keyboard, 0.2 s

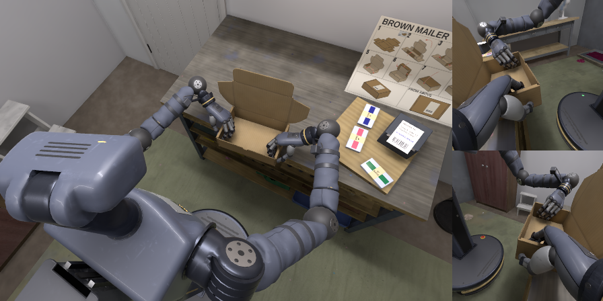R 102 892 380, -34 88 -34, -88 -16 45, 13, tips 23 36 121, 21 62 124, 4 67 124, -12 64 121, -28 66 109. L -119 891 489, -7 87 -48, -89 16 42, 10, tips 17 -44 121, 20 -64 124, 4 -73 124, -12 -68 121, -28 -86 110. Base. Camera 1722, -10 90 42, 99 11 0

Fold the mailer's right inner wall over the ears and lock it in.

R> f1 x1 L> x9 index 0 1 0
